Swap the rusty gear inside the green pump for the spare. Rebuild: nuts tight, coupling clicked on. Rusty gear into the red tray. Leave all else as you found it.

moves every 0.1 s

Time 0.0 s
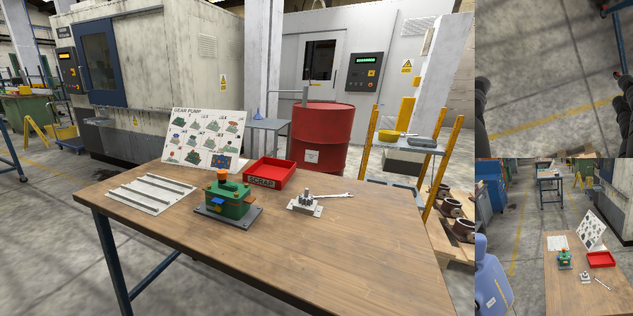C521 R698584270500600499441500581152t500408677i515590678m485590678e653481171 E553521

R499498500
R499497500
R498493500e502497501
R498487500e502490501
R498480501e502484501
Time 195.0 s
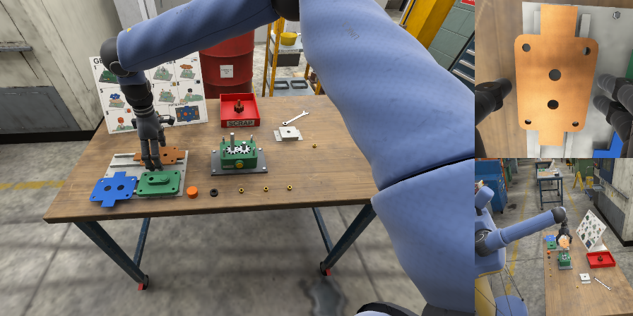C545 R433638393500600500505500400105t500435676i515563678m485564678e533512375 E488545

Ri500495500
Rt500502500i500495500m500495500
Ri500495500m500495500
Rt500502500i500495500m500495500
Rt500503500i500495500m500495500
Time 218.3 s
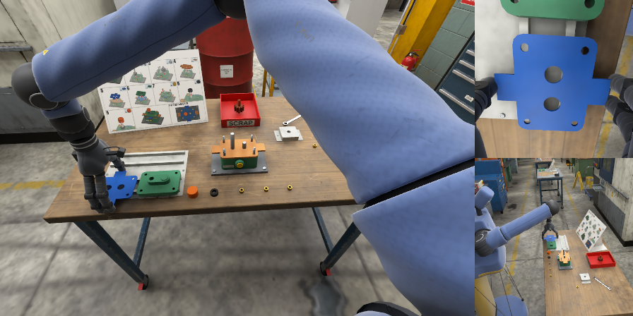C545 R406638356500600500506500400135t500419677i515577678m485577678e506508365 E488545

R512467503e515477498
R524463507
R537462512
R548466515
R553471518
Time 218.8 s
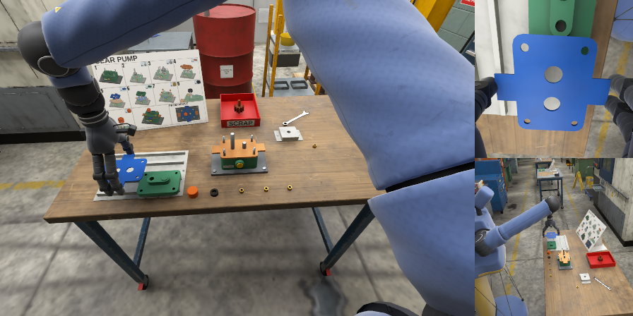C545 R420620361500600500506500400135t500419677i515577678m485577678e523496366 E488545

R555474518e556482505
R557478518e556483503
R558480518e557486501
R558483518e557490500
R558485519e557492498
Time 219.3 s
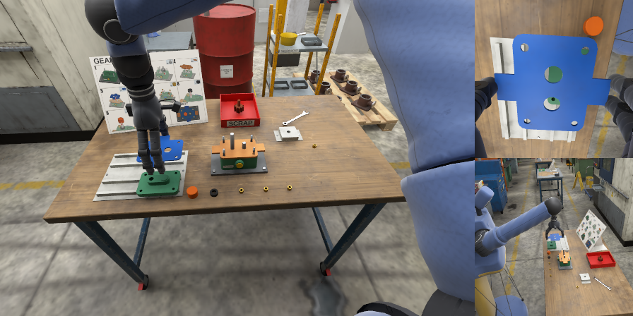C545 R449609370499600500506500400135t500419677i515576678m485577678e553487367 E488545

R558486519e556493496
R559488519e556495494
R559489519500501499500e556497492
R559491519e554499491
R558493519e553501490
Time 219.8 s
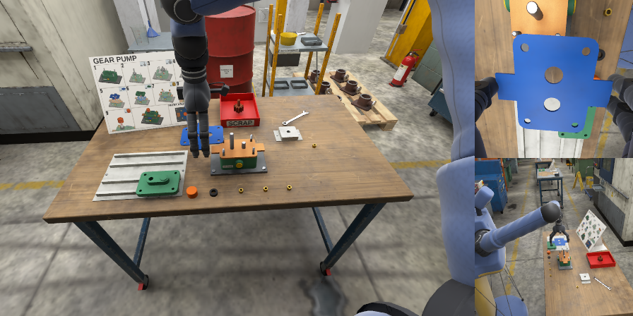C545 R480604380499600500505500400135t500419677i515576678m485577678e583484363 E488545

R556496518e550503489
R552501516e545507490
R544506514e536509493
R526518508e520513500
R508528502e505516507
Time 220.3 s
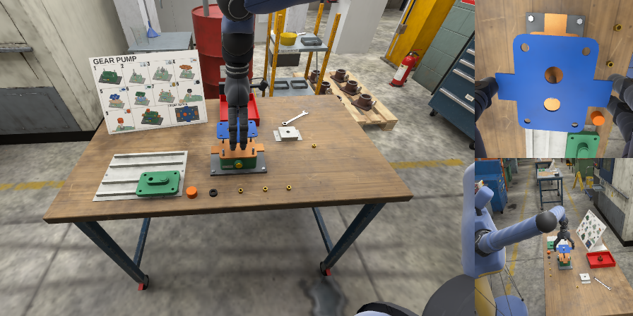C545 R503605388499600500505500400135t500419677i515576678m485577678e604488359 E488545

R499528498
R498521498
R499511498
hold
hold
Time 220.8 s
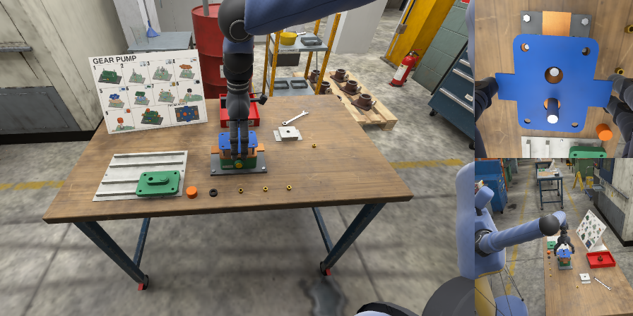C545 R504617388500600500505500400135t500419677i515576678m485577678e603493362 E488545

hold
hold
R499499499
R499499499
R499499499
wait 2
R499500498502500501500
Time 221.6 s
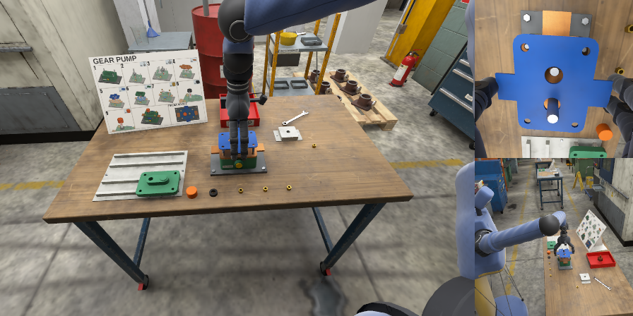C545 R504617388500600500505500400135t500419677i515576678m485577678e603493362 E488545

R499502497505500502500
R500504497505500502500
R500504498
R499504499501500501500
R499504499
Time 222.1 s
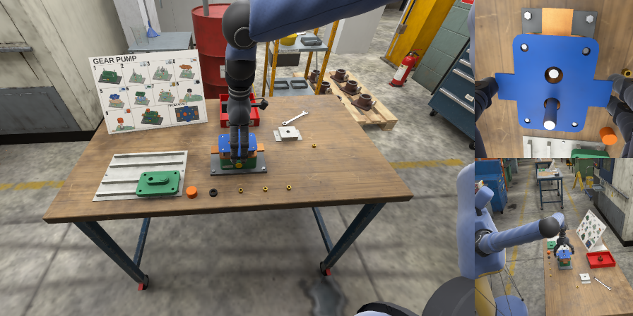C545 R504619388497600505505505400135t500419677i515576678m485577678e605495362 E488545

R499503499
R499503499
R499503499
R499504498
R499504498
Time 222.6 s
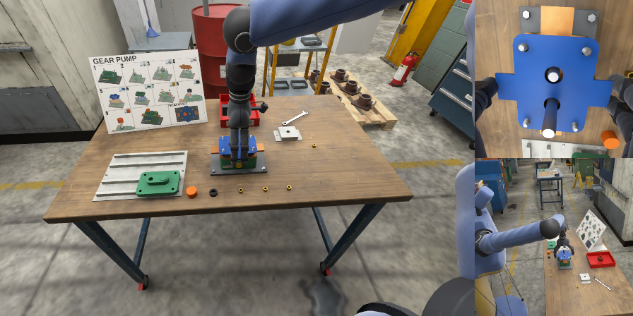C545 R504622388497600505505505400135t500419677i515576678m485577678e605496362 E488545

R499504499
R499504499
R499498499
hold
hold
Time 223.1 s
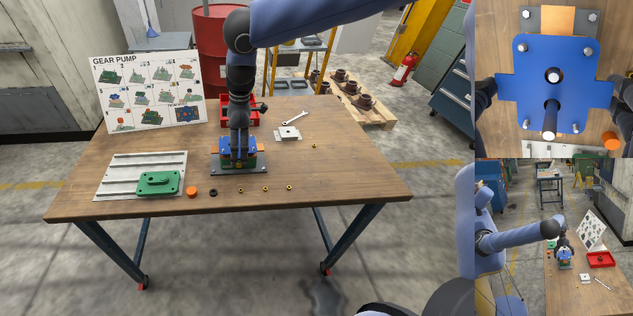C545 R504623388497600505505505400134t500420677i515576678m485576678e605497363 E488545

hold
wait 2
R499496498
R499494498
R499494499
R499495499
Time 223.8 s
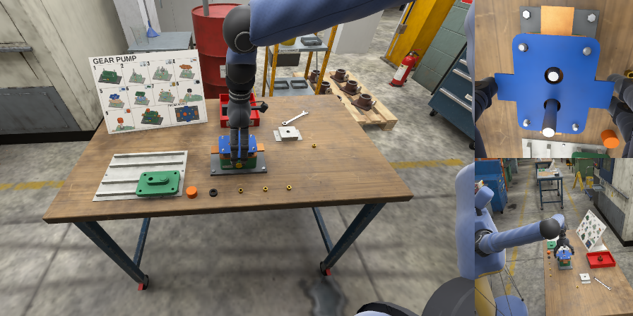C545 R504621388497600505505505400134t500419677i515576678m485576678e605496362 E488545

hold
hold
hold
R499500499
R499502499501500500500
R499503499
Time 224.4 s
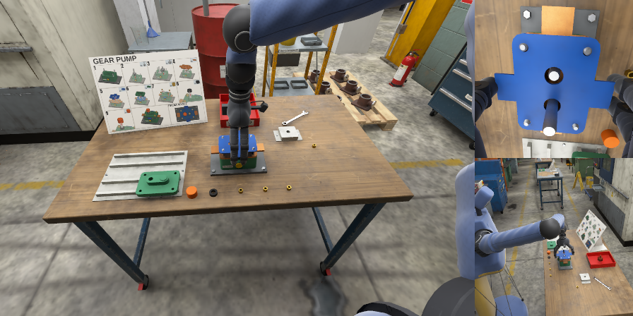C545 R504621388497600506505506400134t500420677i515576678m485576678e605496363 E488545

R499503498
R499504499
R499504499
R499504499
R499504498
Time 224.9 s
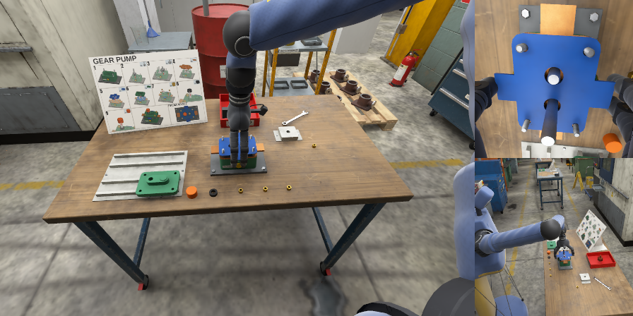C545 R504624388497600506505506400134t500420677i515576678m485576678e605498363 E488545

R500504498
R500503499
R499502499
hold
hold
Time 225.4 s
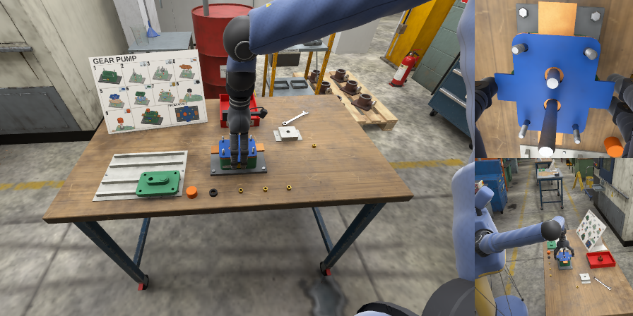C545 R504626388497600506505506400134t500420677i515575678m485576678e605499364 E488545

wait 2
R499500499t500506501i500496501m500497501
Rt500502500i500499500m500499500
Rt500499500i500501500m500501500
Rt500498500i500502500m500502500
Rt500497500i500503500m500503500
Rt500496500i500504500m500504500
Rt500494500i500509500m500508500
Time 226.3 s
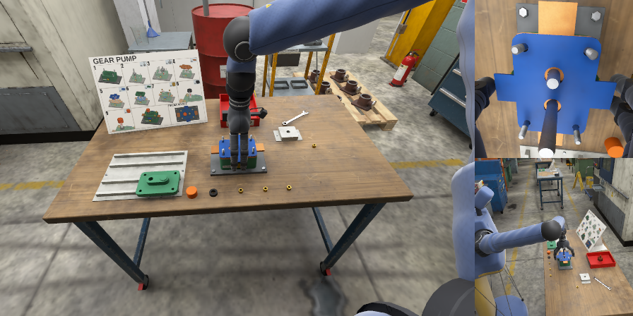C545 R504627388497600506505506400142t500416677i515579678m485580678e605500364 E488545

R500494498t500501500i500503500m500502500
R500484498
R493475496500506500500e496486495
R480471491499517500500
R466475484499526499500
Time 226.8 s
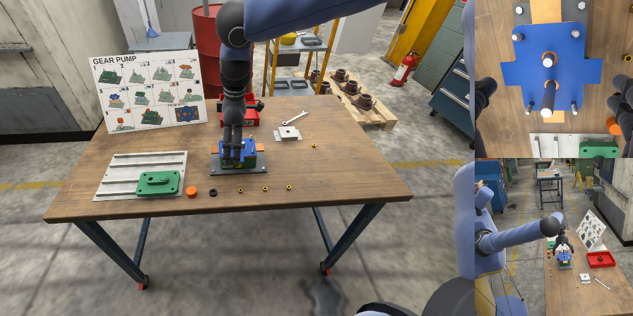C545 R499617386497600506489506401143t500417677i515582678m485582678e602495363 E488545

R454482479498532499500
R447489476498535499500e448495512
R445494474498535500500e445499512
R444498473498535500500e446504512
R444501473498535501500e443495505
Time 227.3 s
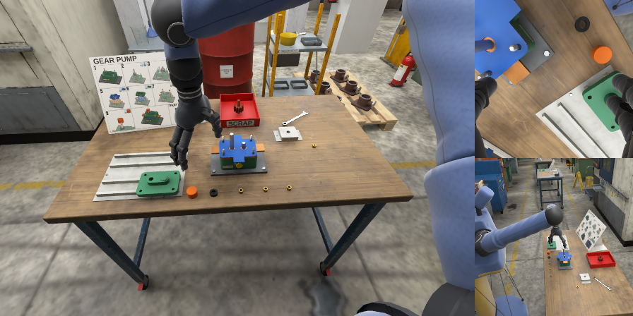C545 R475613375501600504438504422143t500417677i515582678m485582678e576492368 E488545

R445504474499534501500e444494501
R446506474499533501500e448505504
R451510476498531501500e456518508
R457513480499529502500e462521508
R465518484499526502500e469524508
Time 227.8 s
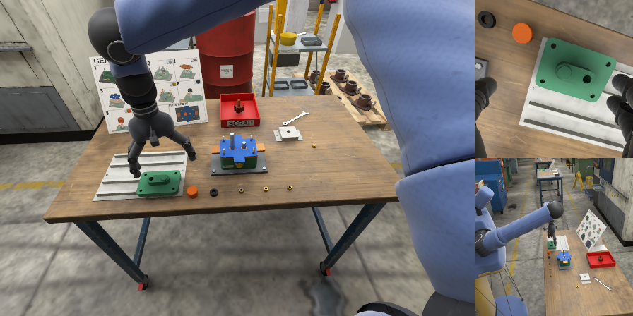C545 R447619363502600501403502474143t500417677i515582678m485582678e549495371 E488545

R473520487500522502500e476525508
R483521491500515501500e485522507
R491520494500509501500e492519506
R497514497500504501500e498514505
R499507498e501508503
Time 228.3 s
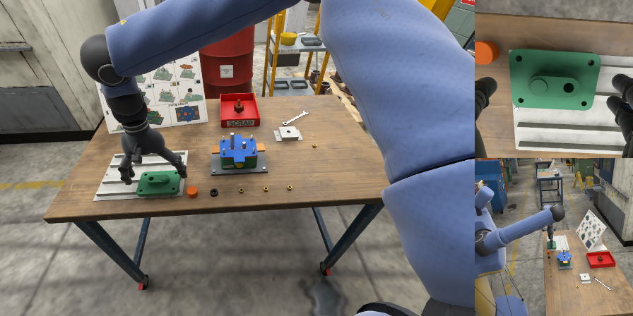C545 R441629359501600500400501494143t500417677i515582678m485582678e541504373 E488545

hold
hold
R499498499500500500500
R499501500
R500506500
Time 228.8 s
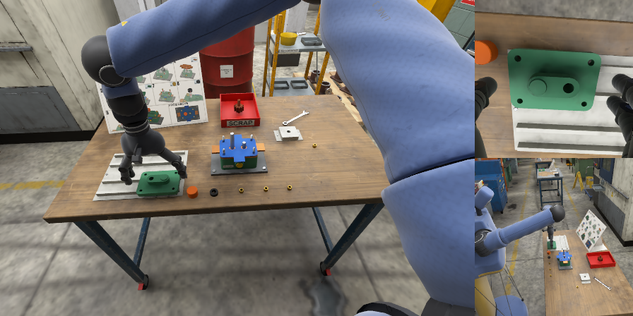C545 R441629360500600500400500494143t500417677i515582678m485582678e541504374 E488545

R500510499
R500512499
R499511499
R499510499
R499506498
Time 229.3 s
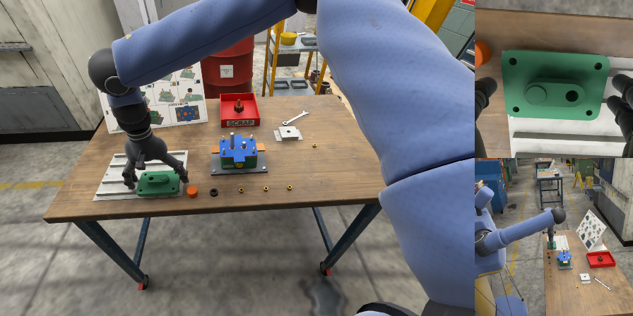C545 R441635360500600500400500494143t500417677i515582678m485582678e540509375 E488545

R499504498
hold
R499501499
hold
hold
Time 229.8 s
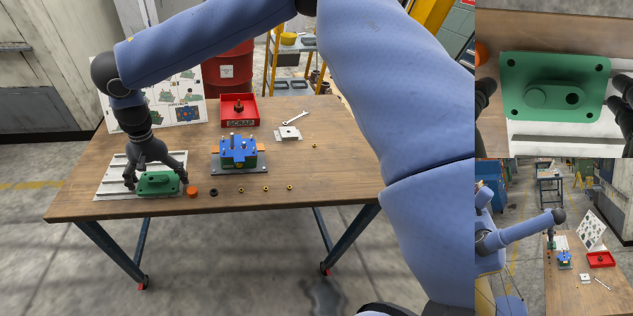C545 R441636360500600500400499494143t500417677i515582678m485582678e540510375 E488545

Rt500506500i500494500m500495500
hold
R500499499m500495500
Ri500492501m500495500
Rt500501500i500492501m500495500
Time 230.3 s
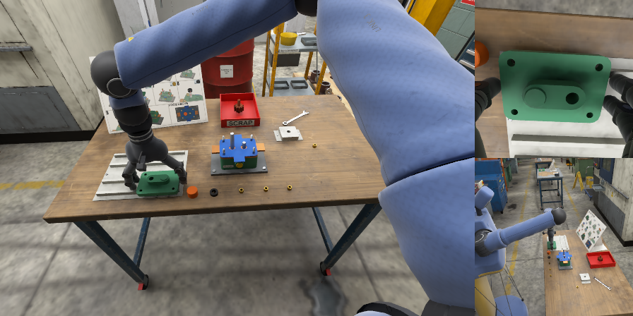C545 R441636360500600500400500494131t500423677i515578677m485575678e540510375 E488545

Rt500501500i500492501m500495500
Rt500502500i500493501m500499500
Rt500503500i500493501
Rt500503500i500493501m500501500
Rt500499500i500493501
Rt500498500i500497501
Rt500510502i500490502m500491502
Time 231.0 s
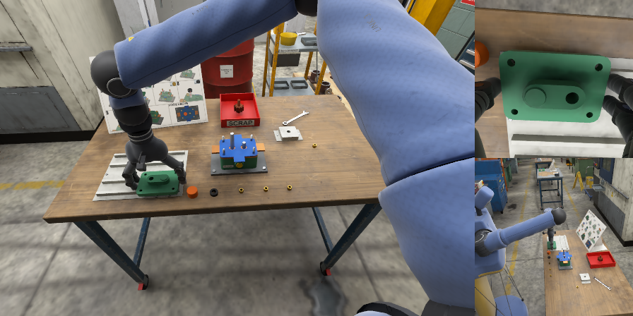C545 R441636360499600500400499494127t500424677i515573677m485574678e541510375 E488545

Rt500523502i500481502m500482502
Rt500532501i500473502m500475502
hold
Rt500530500i500473501m500475501
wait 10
R500490499
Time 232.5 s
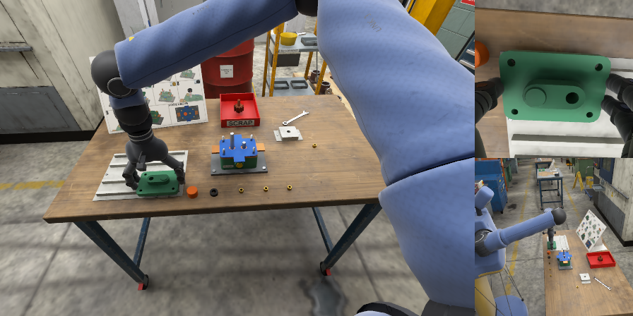C545 R441636360499600500400499494121t500428677i515572678m485572678e541510375 E488545

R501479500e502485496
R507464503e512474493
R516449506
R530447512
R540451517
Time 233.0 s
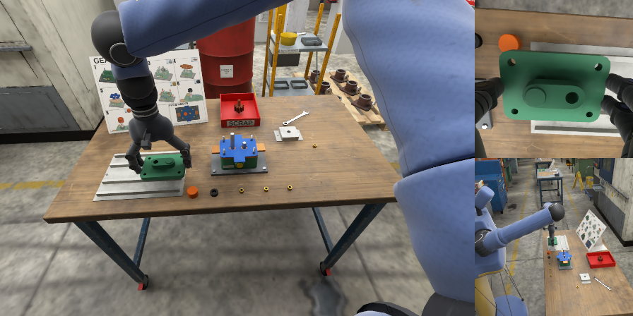C545 R448619363500600500400500494121t500427677i515571678m485572678e551498372 E488545

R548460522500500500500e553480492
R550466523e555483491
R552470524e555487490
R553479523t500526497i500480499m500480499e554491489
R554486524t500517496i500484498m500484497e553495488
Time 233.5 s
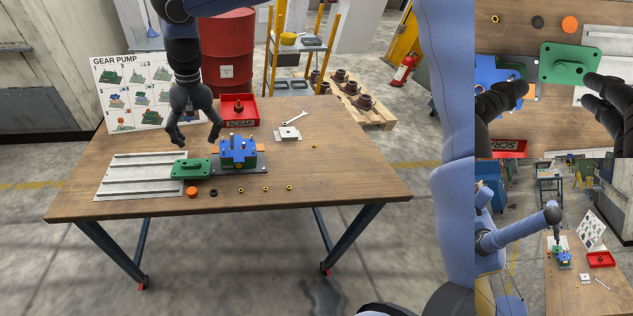C545 R477603376499600500400499494062t500460676i515543678m485545679e579490367 E488545

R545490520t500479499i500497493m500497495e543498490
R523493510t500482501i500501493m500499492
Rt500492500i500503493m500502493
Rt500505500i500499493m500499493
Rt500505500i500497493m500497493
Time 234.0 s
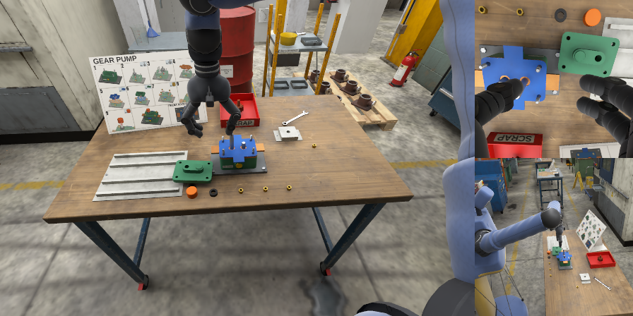C545 R486601380500600500400500494065t500451676i515538668m485539669e590489364 E488545

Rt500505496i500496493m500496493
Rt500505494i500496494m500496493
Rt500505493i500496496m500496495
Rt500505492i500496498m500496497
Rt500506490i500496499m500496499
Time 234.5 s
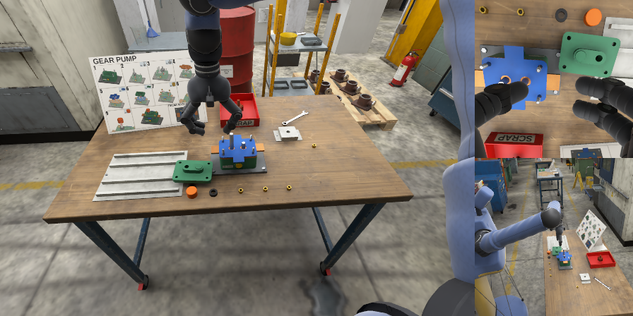C545 R486601380500600500400500494053t500458669i515533660m485533660e590489364 E488545

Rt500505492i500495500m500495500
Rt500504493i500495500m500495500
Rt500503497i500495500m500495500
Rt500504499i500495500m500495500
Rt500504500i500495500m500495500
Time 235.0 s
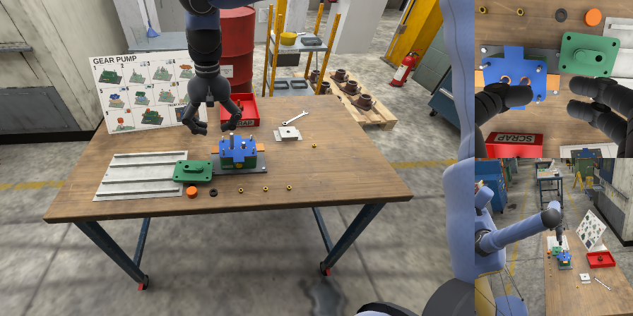C545 R486601380500600500400500494037t500466659i515525660m485526660e590489364 E488545

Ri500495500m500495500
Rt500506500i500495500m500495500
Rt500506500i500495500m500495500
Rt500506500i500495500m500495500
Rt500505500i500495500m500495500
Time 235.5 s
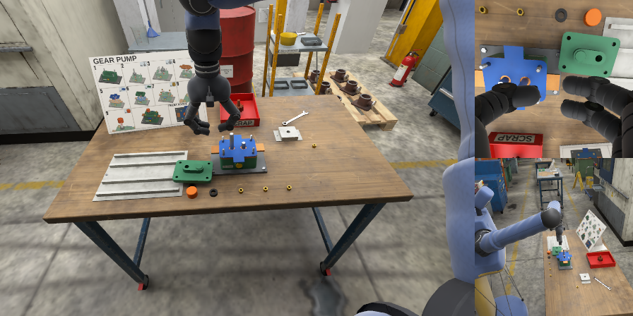C545 R486601380500600500400500494022t500473659i515518660m485518660e590489364 E488545

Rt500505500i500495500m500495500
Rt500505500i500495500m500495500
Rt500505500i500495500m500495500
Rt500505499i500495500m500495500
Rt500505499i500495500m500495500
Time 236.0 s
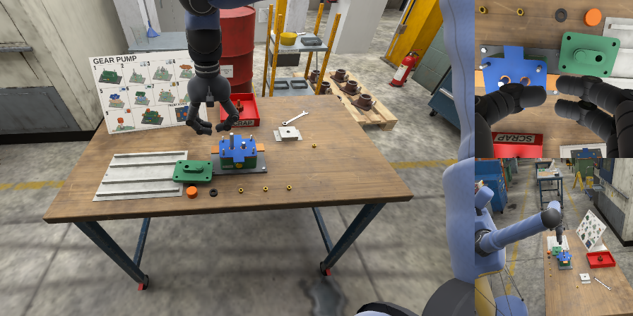C545 R486601380500600500400500494007t500481659i515511660m485511660e590489364 E488545

Rt500505500i500495500m500495500
Rt500505500m500496500
R497499498t500497500i500510500m500510500
R488501494500503501500t500487500i500520500m500520500e492493498
R478505489500505502500t500478501i500527501m500524501e484489498
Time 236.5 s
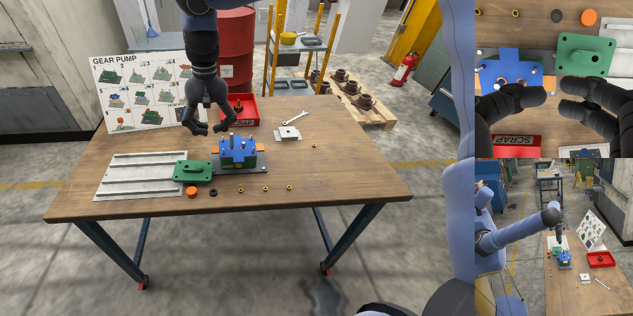C545 R482602379499600500400499497021t500477659i515520660m485520660e588487364 E488545

R468511485500507503500t500479508i500528514m500528514e477500505
R463520483499507503500t500473518i500522516m500523516e475513512
R466531485499507503500t500476515i500523513m500524513
R474536488500506503500t500475508i500523505m500523505
R485537493t500475502i500529502m500529502
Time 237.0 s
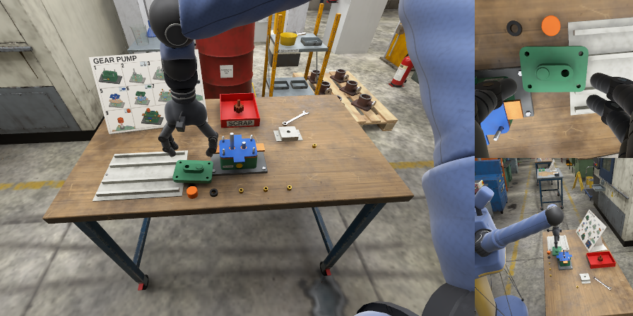C545 R467616372495600500400495508098t500438677i515559678m485559677e575493369 E488545

R494533496500501502500t500474500i500528501m500527501e495524511
R498528497t500483499m500519500
R500520498
R499510499i500502500
R499502499t500499500
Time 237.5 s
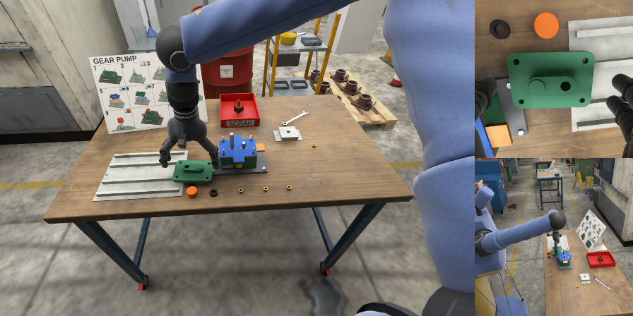C545 R466627372494600499401494508142t500417676i515582678m485582678e572501373 E488545

hold
hold
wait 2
R500498499
hold
hold
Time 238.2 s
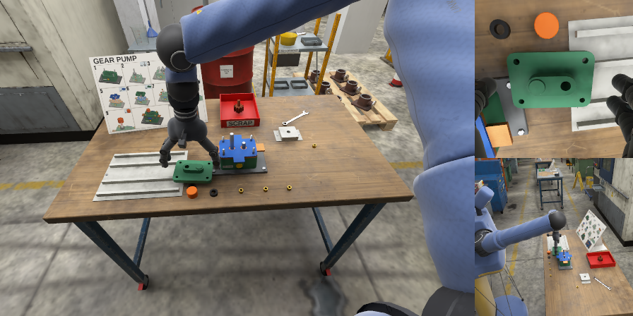C545 R467627372493600499401494508143t500417676i515582678m485582678e573501373 E488545

hold
R500505498501501499500
R500511498
R500515498500501499500
R500515499500500499500
R500513499
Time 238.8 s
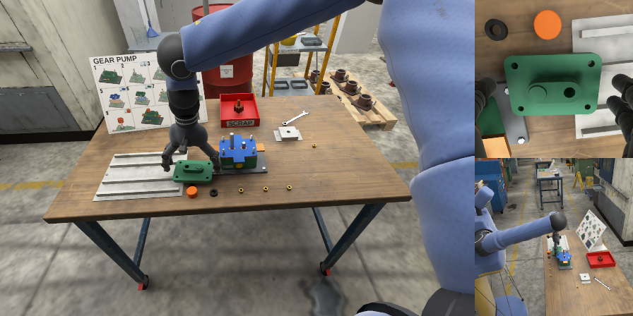C545 R467633372495600500401495509143t500417676i515582678m485582678e571505374 E488545

R499510498e497506502
R499507498
R499504499
R499502499
hold
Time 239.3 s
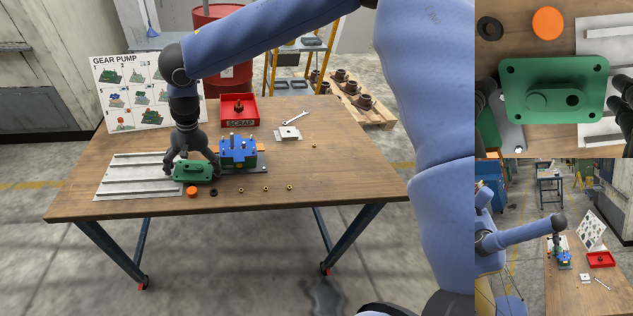C545 R467636372495600500401495509143t500417676i515582678m485582678e570507375 E488545

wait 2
Rt500506500i500496500m500494500
hold
Ri500496500m500495500
Rt500502500i500496500m500495500
Ri500496500m500495500
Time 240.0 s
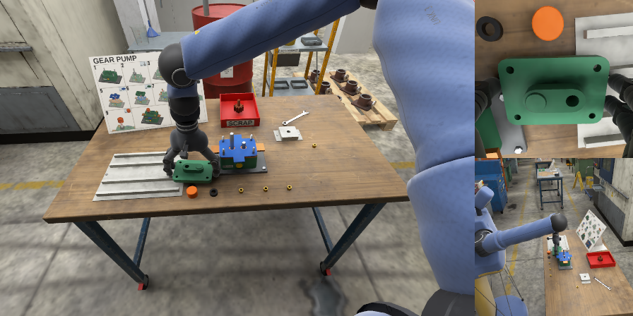C545 R467637371495600500401495509130t500423677i515577678m485575678e570507375 E488545

Rt500502500i500496500m500499500
Rt500503500i500496500
Rt500503500i500496500
Rt500498500i500495500
Ri500495500
Rt500500501i500499500m500499500
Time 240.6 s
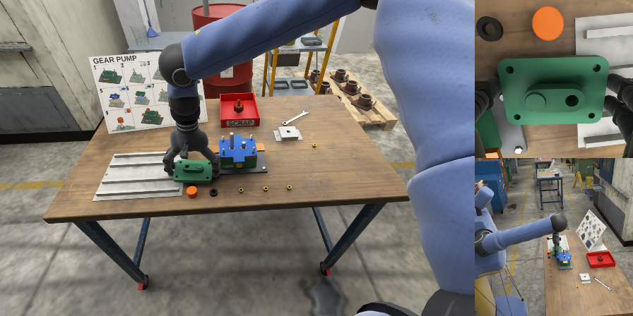C545 R467636371495600500401495509128t500423677i515572678m485575678e570507375 E488545

Rt500513502i500492502m500490502
Rt500525502i500483502m500481502
Rt500532501i500475502m500475502
hold
R499499499t500531500i500475501m500475502
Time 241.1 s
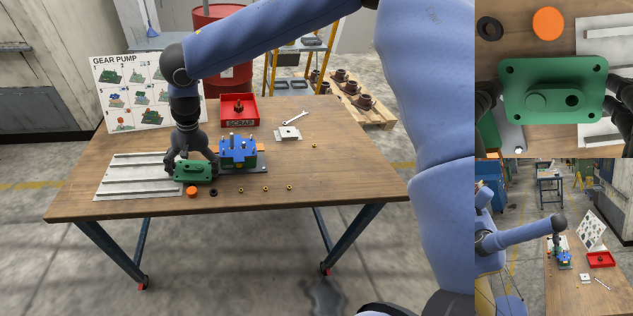C545 R467636372494600500401495509122t500427677i515571678m485573678e570507375 E488545

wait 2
R499497499
R499495499
R497490498
R495486496
R494484495
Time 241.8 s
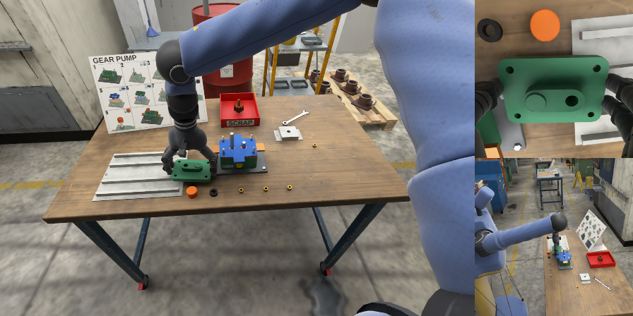C545 R466634370495600500401495509122t500427677i515570678m485573678e570506374 E488545

R495486496
R497486498
R499490499
hold
hold
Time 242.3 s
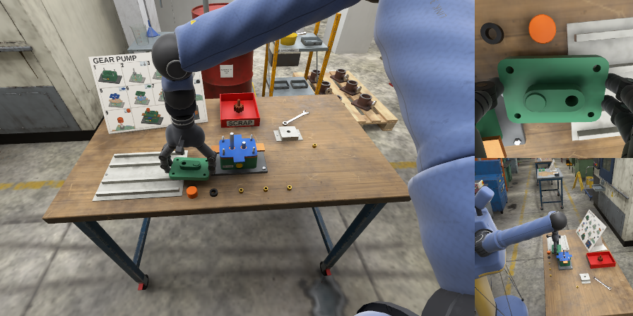C545 R465631370495600500401495509122t500427677i515570678m485573678e569504374 E488545

R499485499t500533500i500473501m500473501
R499474498t500535499i500472500m500471501e504487495
R499465498t500536499e505480492
R500462498i500471500e506479491
R505456501e511477489
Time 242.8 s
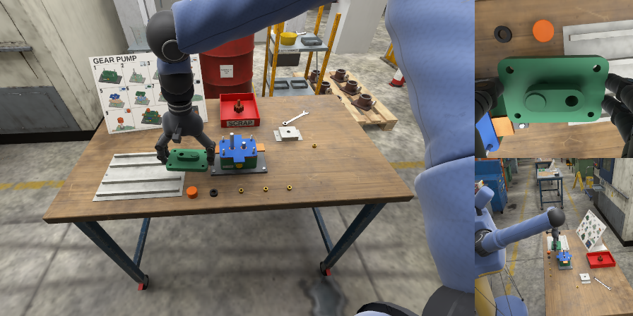C545 R465619370495600500401495509122t500427677i515570678m485573678e571497371 E488545

R512451505501499499500e518474486
R527453511e529476484
R540460516501498498500e539479483
R550468520502498498500e545484483
R552476521502498498500e544490483
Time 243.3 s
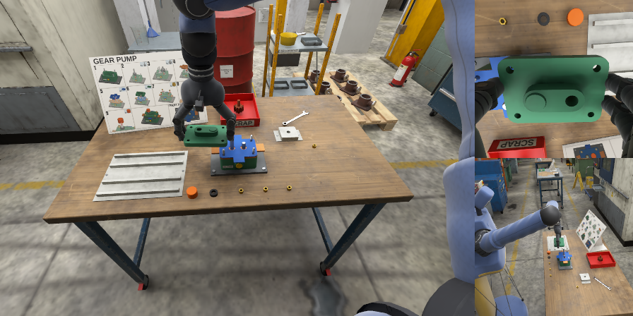C545 R484601378497600502400497506122t500427677i515570678m485573678e588486363 E488545

R549484520502498498500e541495485
R544490518502498498500e535499488
R537497515502498498500e527502491
R530503512502498498500e521505494
R517509506e511509500
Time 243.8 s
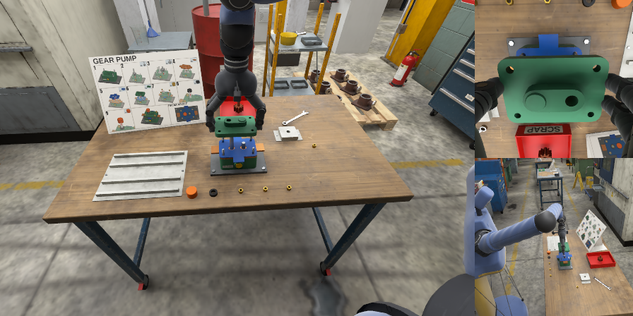C545 R504600386499600504400499502122t500427677i515570678m485573678e605486357 E488545

R506511502e503509504
R500507499e499505503
Re499502501
hold
R500494498
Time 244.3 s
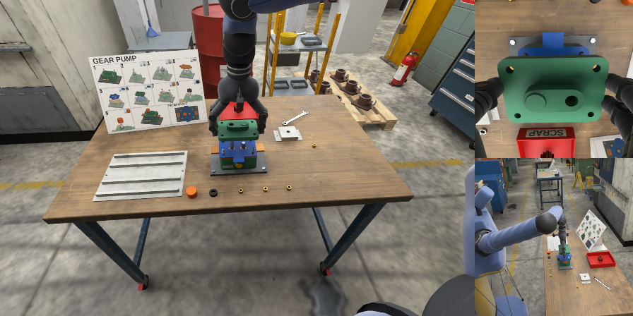C545 R505604387499600504400499502122t500427677i515570678m485573678e606488357 E488545

hold
hold
R498496499
R498498499501500499500
R498500499
